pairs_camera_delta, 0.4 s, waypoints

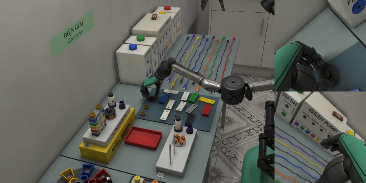R 437 -479 1703, 9 83 56, -93 -13 34, 96, tips 15 -12 123, 21 106 124, 4 106 125, -13 107 122, -28 104 102. L 78 11 1565, 9 82 56, 92 14 -35, 31, tips 15 -24 124, 21 -70 125, 4 -70 125, -12 -70 122, -28 -72 109. Base. Camera 929, -8 -83 -56

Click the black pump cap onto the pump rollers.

R: position x=+0 y=+0 z=+0 | L: position x=+2 y=+14 z=+10 grip=+1 thumb thumb_x=+0 thumb_y=+0 thumb_z=+0 index index_x=+0 index_y=+0 index_z=+0 middle middle_x=+0 middle_y=+0 middle_z=+0 ring ring_x=+0 ring_y=+0 ring_z=+0 little little_x=+0 little_y=+1 little_z=+0 | base forward=+0 left=+0 turn_left=+0.0
